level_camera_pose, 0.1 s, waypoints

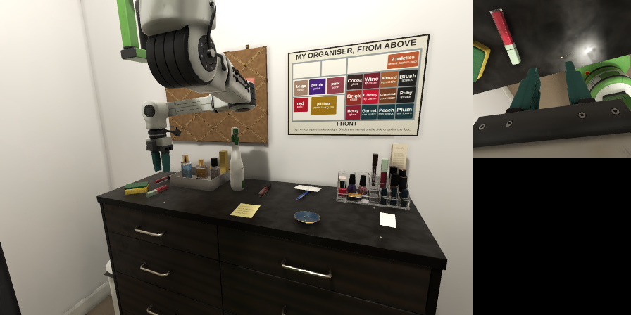R -304 230 908, 1 100 0, 86 -1 -51, 39. Base. Camera 361, -1 22 98, 100 5 0
R424557477501600500586499449039 B500500500

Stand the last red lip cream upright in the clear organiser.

R405566486501600502586500449039
